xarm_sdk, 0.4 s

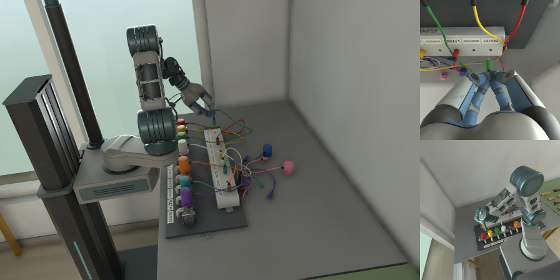R 413 235 144, 56 -3 -83, 62 68 40, 0, tips 0 -8 160, 11 0 160, 0 11 159, -12 0 159. Base. Camera 291 -1046 782, 7 85 -52, 98 -14 -10
arm.set_servo_cartesian([413.0, 234.8, 144.4, 154.4, 23.5, 126.9])
arm.set_gripper_position(0)
arm.move_thumb(0.0, -7.8, 160.3)
arm.move_index(11.3, 0.0, 159.9)
arm.move_middle(0.0, 10.6, 158.5)
arm.move_ring(-12.0, 0.0, 159.2)
base.move(0.0, 0.0, 0.0)

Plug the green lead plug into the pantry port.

arm.set_servo_cartesian([410.3, 237.3, 129.2, 151.2, 25.8, 126.4])
arm.move_thumb(0.0, 3.3, 154.0)
arm.move_index(-2.3, 0.0, 152.7)
arm.move_middle(0.0, -0.7, 152.9)
arm.move_ring(-0.3, 0.0, 153.1)
base.move(-0.1, 0.0, 0.0)
